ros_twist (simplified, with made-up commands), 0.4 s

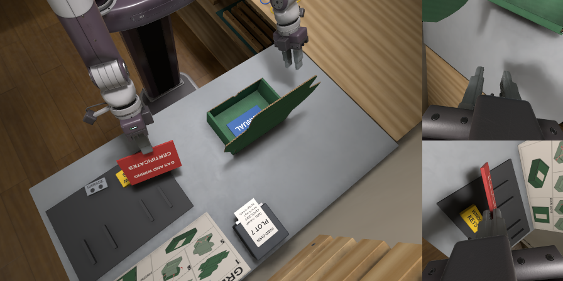R 487 -293 1009, 45 -12 -89, 87 -18 46, 4. L 487 278 956, 51 11 -85, -83 -17 -53, 30. Base. Camera 738 -274 1607, -26 22 -94, 58 82 3

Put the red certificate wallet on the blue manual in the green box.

right_twist: {linear: {x: -0.010, y: 0.107, z: 0.036}, angular: {x: 0.07, y: 0.35, z: 0.22}}
right_gripper: {position: 0.000}
left_twist: {linear: {x: 0.000, y: -0.001, z: 0.000}, angular: {x: 0.00, y: 0.00, z: 0.00}}
left_gripper: {position: 0.030}
cmd_vel: {linear: {x: 0.000, y: 0.000}, angular: {z: 0.000}}
